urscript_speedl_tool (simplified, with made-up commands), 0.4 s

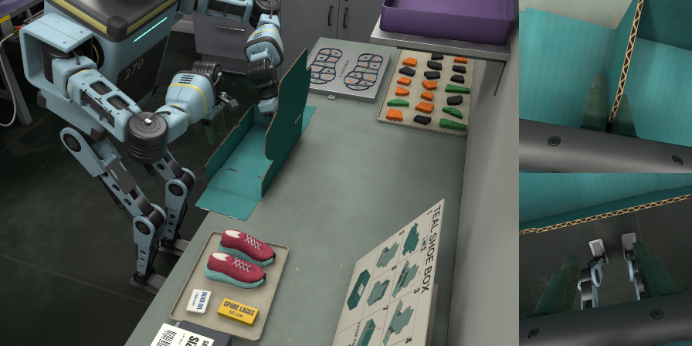R -158 881 1213, 5 100 0, -39 2 -92, 56. L 52 933 1314, 36 92 -15, -40 0 -92, 3. Base. Camera 1751, -2 65 76, 100 3 0

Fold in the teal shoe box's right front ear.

right: speedl(in_tool([-0.014, 0.164, 0.027, 0.23, -0.13, 0.00]), a=5)
right: rq_move(237)
left: speedl(in_tool([0.000, 0.000, 0.000, 0.00, 0.00, 0.00]), a=5)
left: rq_move(245)
set_base([0.000, 0.000, 0.000])
